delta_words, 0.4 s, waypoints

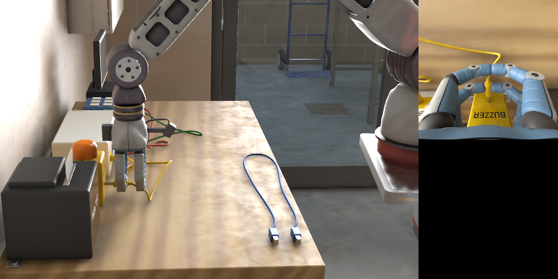R -148 511 1181, 1 100 0, 6 0 -100, 0, tips 18 1 130, 18 11 129, -18 11 129, -18 -11 129. Base. Camera 536, 0 32 95, 100 -1 0

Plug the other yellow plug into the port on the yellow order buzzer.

R left 14 near 1 tipaway 0t500518482i500471476m500468475r500532474 B500500500
